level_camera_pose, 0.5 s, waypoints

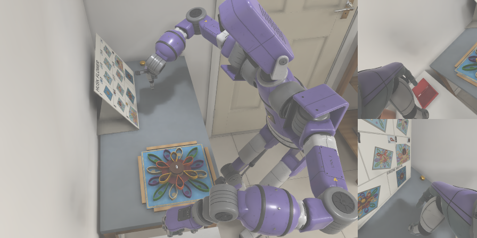R -141 1029 1185, 1 100 0, -24 0 97, 24, tips 15 20 124, 15 73 126, 6 44 75, -10 40 66. L -3 885 388, -1 100 -1, 100 1 -8, 41, tips 15 -8 124, 15 -85 125, 6 -43 74, -10 -41 66. Base. Camera 1106, 0 74 68, 100 1 0
R465757546501600500476500597024t500500500i500500500m500500500r500500500 L499721347499600499600501492041t500500500i500500500m500500500r500500500 B500500500

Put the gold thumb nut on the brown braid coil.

R452761595500600500502500600024
